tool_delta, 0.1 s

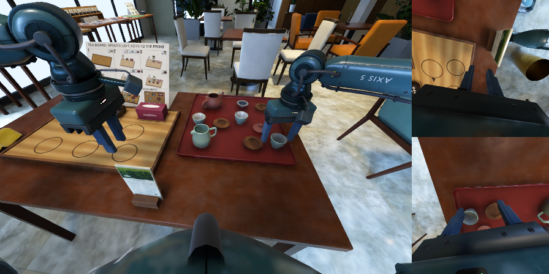R 223 323 347, 0 100 0, -100 0 -7, 74. L -207 245 248, 0 100 1, -14 1 -99, 27. Base. Head 0 43. Camera 1179, 0 68 73, 100 0 0

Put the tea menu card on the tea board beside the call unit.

R500500500500500500500 L500499500500500500500 B491487504 E499500
